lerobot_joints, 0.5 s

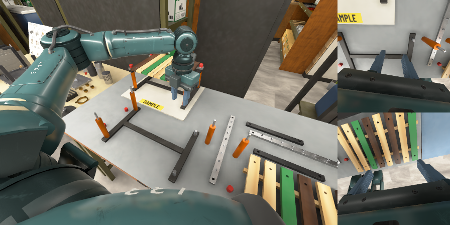R joints -9 99 26 121 -74 99 -145, 329 -378 261, 0 0 -100, 0 -100 0, 110. L joints 96 45 -92 99 94 -92 42, 475 204 186, 0 0 -100, -21 -98 -1, 41. Torso joints 387. Base. Head 30 45. Camera 100 40 518, 62 35 -70, 49 -87 0
{"right_j1.pos": -9.3, "right_j2.pos": 99.3, "right_j3.pos": 25.7, "right_j4.pos": 121.3, "right_j5.pos": -73.6, "right_j6.pos": 98.9, "right_j7.pos": -144.6, "right_grip.pos": 100, "left_j1.pos": 95.9, "left_j2.pos": 44.9, "left_j3.pos": -92.0, "left_j4.pos": 98.9, "left_j5.pos": 94.3, "left_j6.pos": -91.6, "left_j7.pos": 41.6, "left_grip.pos": 38, "t1.pos": 387.0, "forward.pos": 0.0, "left.pos": 0.0, "turn_left.pos": 0.0, "pan.pos": 29.6, "tilt.pos": 44.7}

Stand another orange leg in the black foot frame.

{"right_j1.pos": -9.1, "right_j2.pos": 99.6, "right_j3.pos": 26.0, "right_j4.pos": 121.0, "right_j5.pos": -73.0, "right_j6.pos": 99.2, "right_j7.pos": -144.6, "right_grip.pos": 100, "left_j1.pos": 96.2, "left_j2.pos": 27.8, "left_j3.pos": -92.2, "left_j4.pos": 93.4, "left_j5.pos": 95.4, "left_j6.pos": -90.4, "left_j7.pos": 51.0, "left_grip.pos": 38, "t1.pos": 382.8, "forward.pos": -0.2, "left.pos": 0.1, "turn_left.pos": 0.0, "pan.pos": 29.6, "tilt.pos": 44.7}
